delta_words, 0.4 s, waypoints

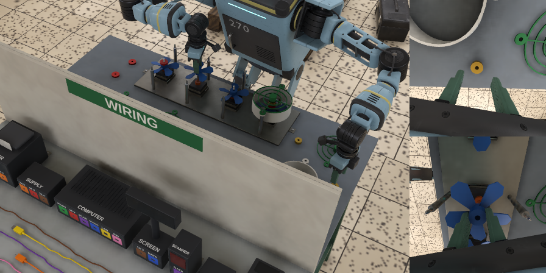R -13 1309 1610, 2 100 5, -26 6 -96, 27. L 475 1373 1115, 0 100 0, 67 0 74, 48. Base. Camera 1445, 1 73 69, 100 -1 0

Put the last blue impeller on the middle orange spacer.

R down 25 cw 1 close 3 L right 0 cw 1 B500500500
